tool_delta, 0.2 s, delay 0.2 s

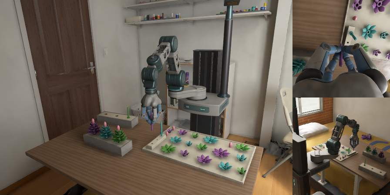R 10 466 1058, 0 100 0, 35 0 -94, 3, tips 0 -12 157, 10 0 157, 0 10 157, -11 0 157. Base. Camera 601, -1 30 95, 100 4 0

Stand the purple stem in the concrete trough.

R461407489500500501497t500509496i485500492m500486492r514500492 B500500500
